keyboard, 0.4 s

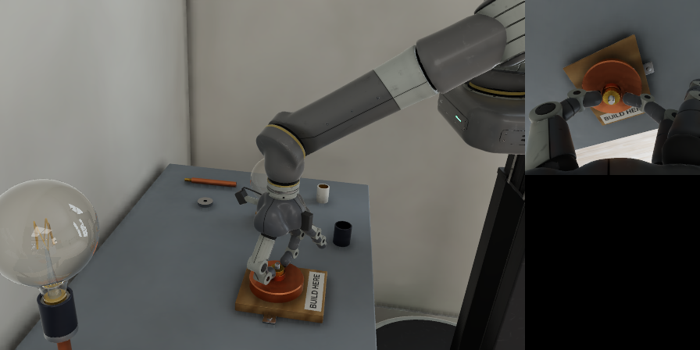R 52 600 804, 0 100 0, 59 0 81, 32, tips 0 -29 157, 30 124 157, 0 27 160, -30 124 157. Base. Camera 656, 2 44 90, 100 -4 0

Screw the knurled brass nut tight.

> a1 q45
